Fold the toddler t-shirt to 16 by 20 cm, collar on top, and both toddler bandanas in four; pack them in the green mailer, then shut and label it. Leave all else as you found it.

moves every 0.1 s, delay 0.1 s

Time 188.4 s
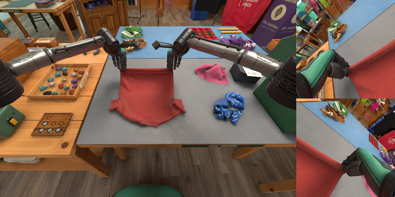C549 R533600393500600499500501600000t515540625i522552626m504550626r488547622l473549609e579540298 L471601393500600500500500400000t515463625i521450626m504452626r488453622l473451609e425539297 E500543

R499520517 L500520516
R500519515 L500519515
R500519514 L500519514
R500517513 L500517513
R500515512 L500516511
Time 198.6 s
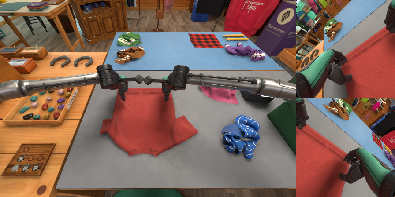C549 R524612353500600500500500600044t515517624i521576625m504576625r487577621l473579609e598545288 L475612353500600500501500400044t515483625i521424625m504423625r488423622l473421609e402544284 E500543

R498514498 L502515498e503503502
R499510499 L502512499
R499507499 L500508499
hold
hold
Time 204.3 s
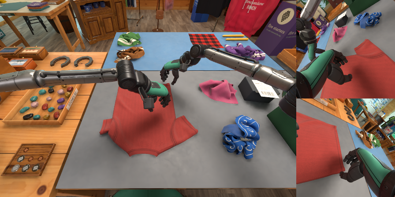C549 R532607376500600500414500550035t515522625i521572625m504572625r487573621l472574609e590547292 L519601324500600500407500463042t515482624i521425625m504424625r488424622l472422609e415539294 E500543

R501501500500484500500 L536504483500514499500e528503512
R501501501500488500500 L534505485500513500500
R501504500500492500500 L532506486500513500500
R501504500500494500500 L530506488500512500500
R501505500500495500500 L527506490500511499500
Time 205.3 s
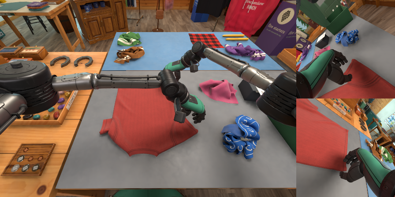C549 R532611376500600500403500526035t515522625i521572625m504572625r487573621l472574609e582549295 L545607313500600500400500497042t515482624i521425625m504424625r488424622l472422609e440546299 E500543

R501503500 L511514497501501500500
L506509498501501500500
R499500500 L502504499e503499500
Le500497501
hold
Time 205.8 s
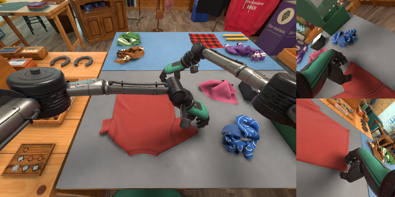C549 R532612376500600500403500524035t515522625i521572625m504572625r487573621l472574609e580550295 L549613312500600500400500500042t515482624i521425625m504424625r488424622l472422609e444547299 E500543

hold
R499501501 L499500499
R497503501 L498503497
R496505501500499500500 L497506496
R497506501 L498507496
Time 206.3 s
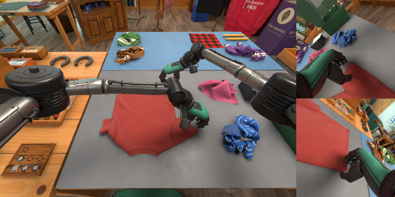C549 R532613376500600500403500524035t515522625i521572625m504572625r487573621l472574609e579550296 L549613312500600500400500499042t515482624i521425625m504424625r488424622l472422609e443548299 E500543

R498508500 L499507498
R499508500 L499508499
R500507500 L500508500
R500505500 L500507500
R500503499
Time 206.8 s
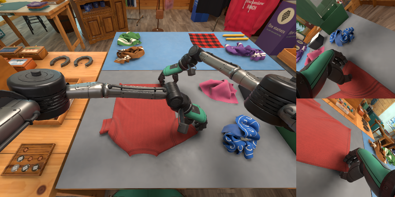C549 R531617377500600500403500523035t515522625i521572625m504572625r487573621l472574609e576552296 L548617311500600500400500499042t515482624i521425625m504424625r488424622l472422609e443550299 E500543

hold
hold
R499503500t500504500i500499501m500498501r500498500l500497500 L499501500t500497500i500502501m500503500r500503500l500503500
R497502500t500506500i500496501m500496501r500495500l500495500 L498501500t500495500i500504501m500505500r500505500l500505500
R496502501i500496500m500496500l500495500 L497501500m500505500r500505500l500505500
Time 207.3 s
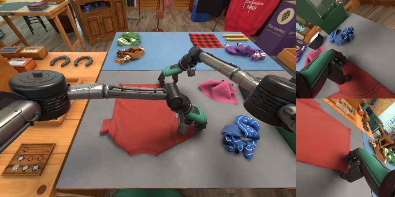C549 R530617377499600500403499523030t515525625i521570626m504570625r487571621l472572609e576552296 L548617311500600500400500499039t515480625i521426626m504427625r488427622l472425609e443550299 E500543

R497503501t500505500i500494500m500495500r500495500l500495500 L496501500t500495500i500507500m500505500r500505500l500505500
R497503501t500505500i500494500m500495500r500495500l500495500 L496501500t500495500i500507500m500505500r500505500l500505500
R497502500t500505500l500495500 L496502500i500508500m500505500r500505500l500505500
R497502500t500505500i500495500m500496500r500495500l500495500 L497502500t500495500i500507500m500505500r500505500l500505500
R497503501t500505500i500495500m500496500r500495500l500495500 L497502501t500495500i500508499m500505500r500505500l500505500
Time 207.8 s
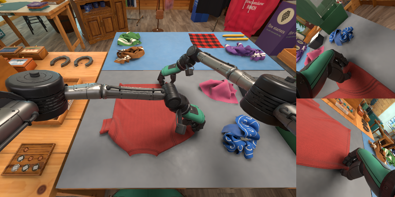C549 R529617377499600500403499523016t515532625i521562625m504563625r487564621l472565609e574552297 L547617311500600500400500499025t515474625i521434626m504434625r488434622l472432609e441550299 E500543

R497503501t500505500i500495500m500496501r500495500l500495500 L496502501t500495500i500508499m500505500r500505500l500505500
R497502500t500505500i500495500m500496501r500495500l500495500 L496501500t500495500i500507500m500506500r500505500l500505500
R497502501t500505500i500495500m500496501r500495500l500495500 L496501500t500495500i500505500m500506500r500505500l500505500
R497503501t500505500i500495500m500495500r500495500l501495500 L497501500t500495500i500506500m500506500r500505500l500505500
Rt500506500i500495500m500495500r500495500l501495500 L497502500t500494500i500507500m500506500r500505500l500505500
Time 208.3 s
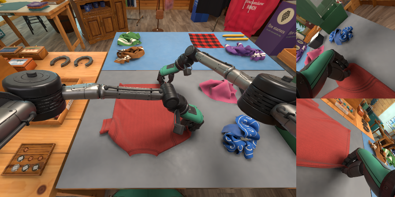C549 R527617378500600500403500523002t515538625i521554626m504555625r487556621l472557609e572551297 L545617311500600500400500499008t515467625i521444626m504443626r488442622l472440609e440550299 E500543

Ri500494499m500495500r500495500l500495500 L497502500t500494500i500506500m500506500r500505500l500505500
Rt500504499i500494499m500495500r500495500l500495500 Lt500494499i500507498m500506499r500505500l501505500
Ri500496499m500494500r500495500l500496500 Lt501493499m500506499r500505500l501505500
Rt501515495i500493497m500497498r500496500 L499501501t501494499i500504499m500502499r500506500l500505500
Rt503533487i498485494m500494496 Lt502479493i499511496m501505497l500504500
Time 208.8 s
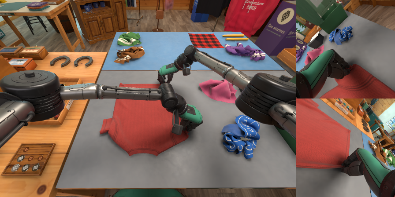C549 R526616378500600500403500523000t515536626i521551626m504550626r487548622l472549609e572551297 L544617311500600500400500499000t514464626i521450625m504450626r488450622l472449609e439550299 E500543

Rt505546477i497477489m501491494 Lt505464483i498519491m501509495
Rt507549472i498473486m501488493 Lt507455474i497526487m501513493
hold
Lt507456474i497526486
Ri497474487m499488493
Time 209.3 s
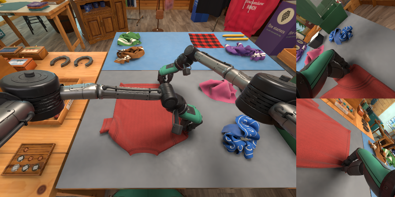C549 R526616378500600500403500523000t515539626i522552626m507551625r487547622l472549609e572551297 L544617311500600500400500499000t515462625i522450626m507450626r488453622l472451609e439550299 E500543

hold
Rt506546473
hold
R500502499
R500500499 L499496500
R499496499 L498489499
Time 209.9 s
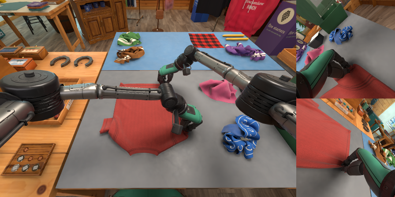C549 R526616378500600500403500523000t515540626i521551626m508551625r487547622l472549609e572551297 L544617311500600500400500499000t515461625i522449626m507449626r488453622l472451609e439550299 E500543

R498494499 L496483499
R498492499 L494481499
R498491499500499500500 L492480500e490487501
R497490500 L490480500e489487501
R496491500 L487480500e486488500
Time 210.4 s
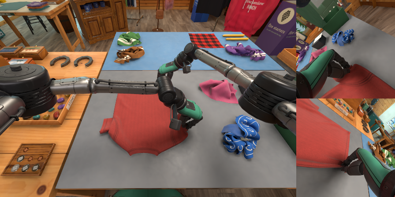C549 R525613378500600500403500522000t515540626i521551626m508551625r487547622l472549609e573550297 L541608311500600501400500499000t515461625i522449626m507449626r488453622l472451609e435544299 E500543

R495492500e501493502 L485481499e484490498
R495492500500499500500 L483480500
R494491500 L482482499
R493493499500499500500 L480486499
R493494500 L480488500
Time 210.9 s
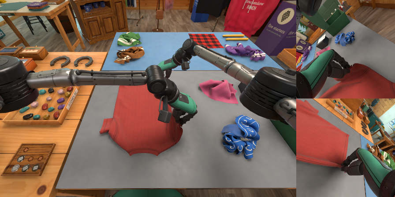C549 R522609378500600500402500521000t515540626i521551626m508551625r487547622l472549609e573547298 L531599310500600501400500499000t515461625i522449626m507449626r488453622l472451609e426540298 E500543

R494496500500499500500 L480491500
R494496500 L481493500
R495497500 L483496500
R495498499 L486497500
L492499499
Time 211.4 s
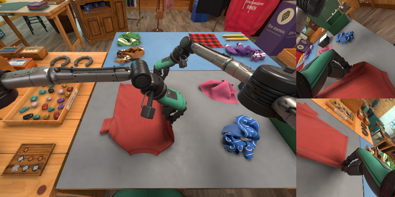C549 R520607378500600500402500520000t515540626i521552626m508551625r487547622l472549609e571547299 L523596311500600500400500499000t515461625i522449626m507449626r488453622l472451609e417539295 E500543

hold
hold
hold
R500499500
hold
R499499500 L496499500
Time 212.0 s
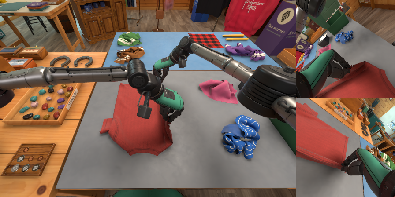C549 R519607378500600500402500521000t515540626i521552626m508551625r487547622l472549609e571547299 L522596310500600500400500499000t515461625i522449626m507449626r488453622l472451609e417539294 E500543

R497499500500499500500 L491499500
R496499500 L486500500e488497494
R494499500 L483502499e486497493
R494500499 L482503499
R494501499500499500500 L481505499
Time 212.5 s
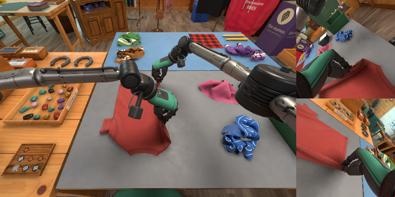C549 R517607378500600500402500520000t515540626i521552626m508551625r487547622l472549609e569547299 L516597310500600500400500499000t515461625i522449626m507449626r488453622l472451609e411538291 E500543

R494502500 L480507500
R493503500 L480511500
R494504500 L481513500
R494504499501499500500 L482515500
R496505500 L485517500
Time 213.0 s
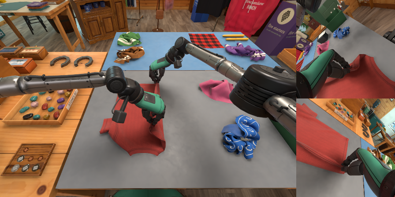C549 R514609378500600500402500519000t515540626i521552626m508551625r487547622l472549609e566547299 L506602310500600500400500499000t515461625i522449626m507449626r488453622l472451609e403540286 E500543

R497506500500499500500 L487518499
R497507500 L490518500
R497506499500499500500 L492518500
R498506500 L495516500
R499505500 L496513499e500502499
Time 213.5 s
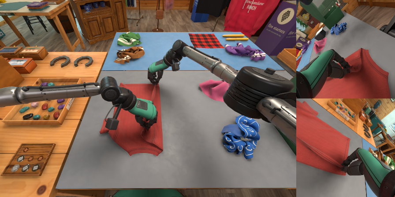C549 R513612378500600500401500517000t515540626i521552626m508551625r487547622l472549609e562548299 L501612310500600500400500499000t515461625i522449626m507449626r488453622l472451609e401544283 E500543

L497509500
L499504500
hold
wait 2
R499500500t506545474i497475488l500501500 L499500500t506457475i496525487r500499500l500499500
R498500499t503530485i498489495m497496496r500508501l498507501 L498500500t504472486i498513494m497505496r499493501l499494501
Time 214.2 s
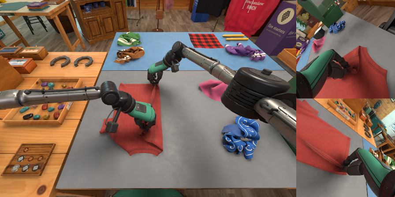C549 R513613378500600500401500517000t515540626i521552626m508551625r487547622l472549609e562549299 L501613310500600500400500499000t515461625i522449626m507449626r488453622l472451609e401544283 E500543

R497500499t500500497i500509500m497512500r499521502l498518501 L497500500t501498497i499493500m497490499r499481501l498484501
R497500500t500481499i500522500m497518501r498529501l500524500 L497499500t500516500i499482501m498484500r500478500l500479500
R497499500t501476499i501523498m498521500r501520500 L496499500t500520500i499479499m499479500r501486499
R497499500t500478500i500518498m498515500r502509498l501510499 L496499500t500519501i499483499r501491499
R496500500t500491500i500507500m499507500l501506499 L496500500t500507500i500493499m500493500l501494499
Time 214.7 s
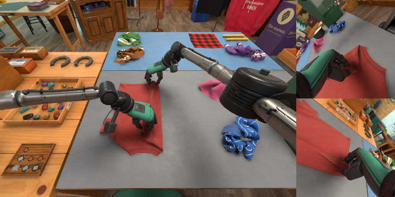C549 R511613377500600500401500517035t515522624i521573625m504571625r487575623l472573610e561549299 L499613310500600500400500499030t515476624i521431626m504430625r488431622l472430610e399544282 E500543

R496500500t500499500i500501500r500501499 L496500499i500499500m500499500
R495500499 L496500499t500499500m500501500r500498500
R495500500i500499500 L495499500i500501500
R495500500 L495499500
R495499500 L494500500
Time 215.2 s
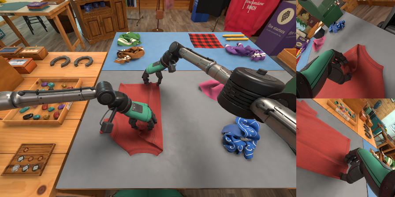C549 R509613378500600500401500517043t515518624i521576625m504576626r487576622l472578609e558549299 L496613310500600500400500499037t515479624i521427625m504427625r488427622l473425609e398544280 E500543

R493499499 L494500500
R490500499 L493500500
R488500500 L491499500
R487500500 L490499500
R486500499 L489499500
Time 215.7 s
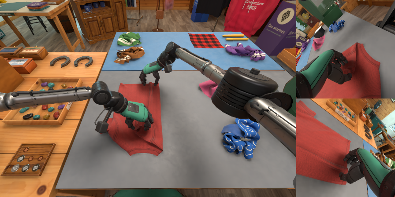C549 R504613377500600500401500517042t515518624i521576625m504576626r487576622l472578609e553548299 L493613310500600500400500499036t515479624i521427625m504427625r488427622l473425609e395544278 E500543

R487500499 L489500500
R491500500 L489500500
R493499499 L489499501
R497498499 L488497502500499500500
R499496498 L489495503500498500500
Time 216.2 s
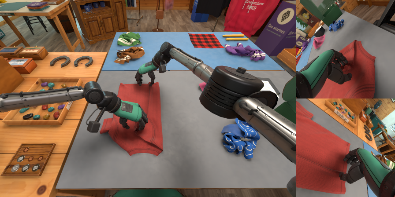C549 R499613377500600500401500517042t515518624i521576625m504576626r487576622l472578609e549548299 L488613311500600500400500499036t515479624i521427625m504427625r488427622l473425609e392543274 E500543

R501492497 L489491504500497500500
R501488495 L489487505500497500500
R502485494 L488483507500497500500
R503482493 L488481508500497500500
R504480493e523491502 L488479510500497500500e494488495
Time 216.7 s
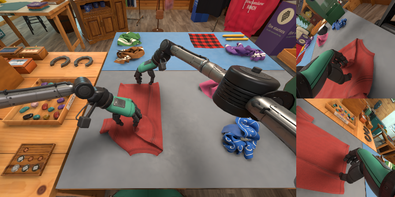C549 R500608375500600500401500517042t515518624i521576625m504576626r487576622l472578609e560547300 L482607314500600500400500494036t515479624i521427625m504427625r488427622l473425609e388540270 E500543

R505480494 L489479510500497500500
R503486496 L492485506
hold
hold
R500500500
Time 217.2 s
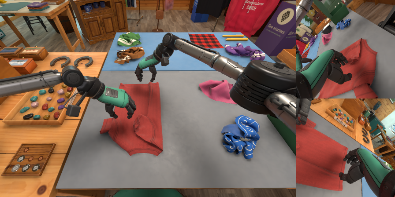C549 R501602373500600500401500517042t515518624i521576625m504576626r487576622l472578609e566545300 L478601317500600500400500491036t515479624i521427625m504427625r488427622l473425609e387537269 E500543

hold
hold
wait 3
R502499495500499500500i500499500m500498500r500499500l500498500 L495499505500499500500
R505498489t500504500i500495500m500494500r500495500l500494500 L490498509
R507497484500499500500 L486498513500499500500
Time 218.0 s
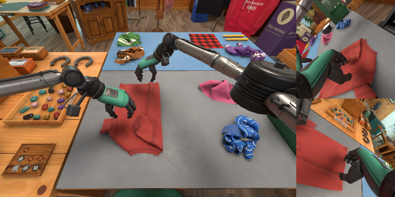C549 R502602372500600500401500516041t515518624i521575625m504574626r487576622l472577609e569545299 L477600318500600500400500490036t515479624i521427625m504427625r488427622l473425609e386537268 E500543

R507496482500498500500t500504500i500495500m500496500r500495500l500496500 L485498514500499500500
R507496479t500503500 L484498516
R506497478499498500500m500498500 L483498518500499500500
R505497475499498500500t500511498i500494499m500496499 L484498520500498500500
R505497474499497500500t500501500i500499500m500499500e523496493 L485499522
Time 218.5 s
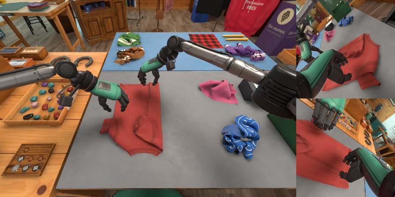C549 R505600362500600500401500514030t515524624i521569625m504569626r487570621l472572609e582545296 L469600326501600500401501489036t515479624i521427625m504427625r488427622l473425609e386537268 E500543

R504498471i500501500m500501500 L488499524500498501500
R503498470499497500500 L491499526500498501500
R501499466500497501500 L495499529500498500500
R500499462500497500500 L498501532500498500500e514501518
R497500456499497500500 L500502536500497500500e518501522
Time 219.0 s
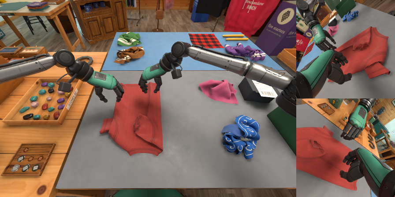C549 R506599345500600501400500509029t515525624i521569625m504569625r487570621l472572609e594544291 L464600341500600500401500485036t515479624i521427625m504427625r488427622l473425609e391538274 E500543

R495499453499496500500 L501503541501497500500e522501525
R493500451499496500500 L501504543501497500500e525505525
R491500453499496500500 L501505544501496500500e528506525
R489500458499496500500 L500506541500496500500
R487500466500496500500 L500506538501497500500
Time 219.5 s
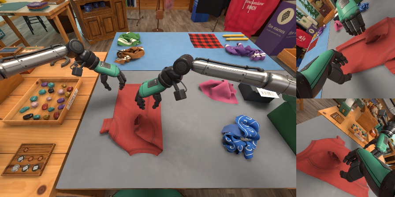C549 R503599323500600500400500503029t515525624i521569625m504569625r487570621l472572609e601543286 L464602360501600500402500480036t515479624i521427625m504427625r488427622l473425609e404540286 E500543

R482500476 L501507530501497501500
R477500485e486499510 L501507523501497501500
R467501491499499500500e476500516 L501506515
R457502494e466502519 L501506509
R449503495e458504520 L501505505
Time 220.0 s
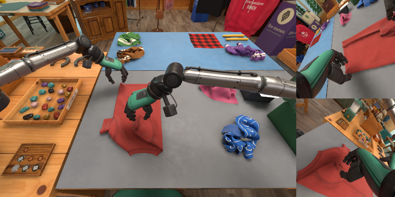C549 R488600314501600500400501499029t515525624i521569625m504569625r487570621l472572609e592544292 L465605373500600500403500476036t515479624i521427625m504427625r488427622l473425609e414543292 E500543

R447503495e455504518 L500505505
R450505496e456505515 L501505504
R456505497e460504510 L502505504
R466505499 L502505503
R475505499 L502504503
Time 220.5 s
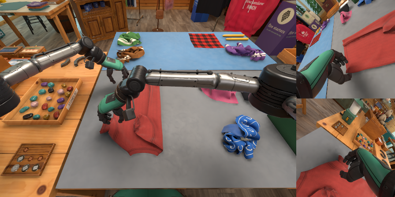C549 R465603312501600499400501499029t515525624i521569625m504569625r487570621l472572609e571546299 L465608375500600500403500476036t515479624i521427625m504427625r488427622l473425609e418544294 E500543

R482508500 L501505502500499500500
R486509500 L502504502
R489510500 L502505501
R491511500 L502504501
R493511500 L501504501
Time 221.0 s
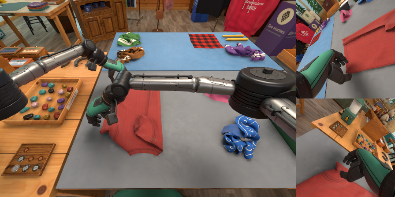C549 R458607312500600500400500499029t515525624i521569625m504569625r487570621l472572609e564549299 L466611376500600500403500475036t515479624i521427625m504427625r488427622l473425609e420546294 E500543

R495510499 L501503501
R497509499 L501503500
R498508500
R499505500
R500502500 L500500500
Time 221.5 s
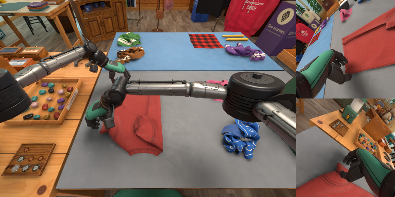C549 R456612312500600500400500499029t515525624i521569625m504569625r487570621l472572609e562551298 L466612376500600500403500475036t515479624i521427625m504427625r488427622l473425609e421546295 E500543

L500500500
hold
hold
R499502501 L501502499
R499504501 L501505498
R498506501 L502507498
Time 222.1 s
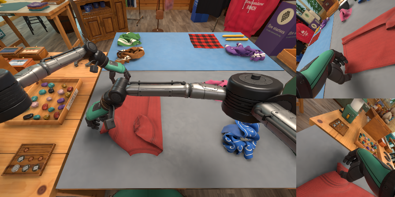C549 R456613313500600500400500499029t515525624i521569625m504569625r487570621l472572609e561552298 L467613376500600500403500475036t515479624i521427625m504427625r488427622l473425609e421547295 E500543

R498507501 L501508498
R499508501 L501509499
R500509501 L500509499
R500508500 L500508500
R500506499 L500507500
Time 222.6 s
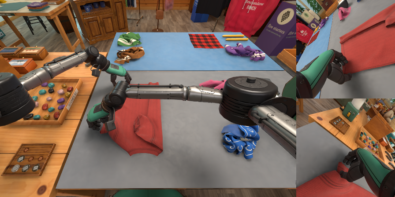C549 R456617313500600500400500499030t516524624i521569625m504569625r487570621l472572609e560554298 L467617375500600500403500475036t515479624i521427625m504427625r488427622l473425609e422549294 E500543

R500504499
Rt499501500
R500504500
Rt500501501
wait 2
Rt500502500m500499500r500499500l500499500 L501501500t500499500i500501500m500501500r500501500l500501500
Rt500506500i500496500m500495500r500495500l500495500 L502501501t500495500i500505500m500505500r500505500l500505500
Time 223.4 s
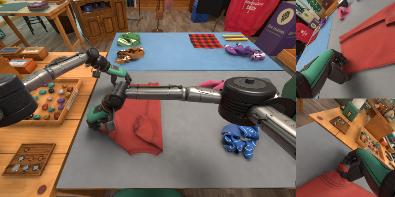C549 R455617313501600500400501499030t515524625i521569625m504569625r487570621l472572609e560554298 L467618376500600500403500475036t515479624i521428625m504428625r488427622l473425609e423549295 E500543

R500504500 L503501501
R499504500500500501500t500504500i500496500m500495500r500495500l500495500 L504501501t500496500i500504500m500504500r500505500l500505500
Rt500501499i500496500m500495500r500495500l500495500 L503502501t500496500i500505500m500504500r500505500l500505500
Ri500496500m500495500r500495500l500495500 L503501501i500504500m500504500r500505500l500505500
R499505500i500496500m500494500r500495500l501495500 L503501501t500496500i500504500m500504500r500505500l500505500
